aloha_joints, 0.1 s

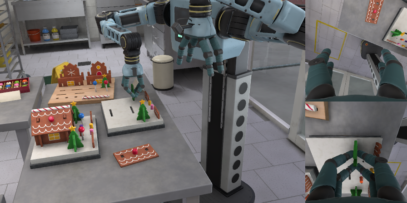R joints 80 41 -95 128 -103 86 106, 339 -96 71, 1 -1 -100, -95 33 -2, 1, tips 18 -9 130, 19 8 130, -19 4 131, -19 -6 130. L joints 108 80 -78 120 -71 114 -45, 358 328 300, 0 0 -100, 0 -100 0, 112, tips 19 66 131, 19 -66 131, -19 -66 131, -19 66 131. Torso joints 672. Base. Camera 916 945 563, -49 -77 -41, -83 56 -4
[1.892, 1.389, -1.364, 2.091, -1.242, 1.986, -0.792, 1.00, 0.019, 0.066, 0.131, 0.019, -0.066, 0.131, -0.019, -0.066, 0.131, -0.019, 0.066, 0.131, 1.405, 0.723, -1.655, 2.230, -1.806, 1.499, 1.855, 0.01, 0.018, -0.009, 0.130, 0.019, 0.008, 0.130, -0.019, 0.004, 0.131, -0.019, -0.006, 0.130, 0.672, 0.000, 0.000, 0.000]

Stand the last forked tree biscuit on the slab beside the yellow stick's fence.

[1.891, 1.390, -1.364, 2.092, -1.243, 1.985, -0.793, 1.00, 0.019, 0.066, 0.131, 0.019, -0.066, 0.131, -0.019, -0.066, 0.131, -0.019, 0.066, 0.131, 1.406, 0.721, -1.681, 2.224, -1.821, 1.478, 1.855, 0.00, 0.018, 0.002, 0.125, 0.019, -0.010, 0.121, -0.019, -0.015, 0.120, -0.019, 0.011, 0.121, 0.673, 0.000, 0.000, 0.000]
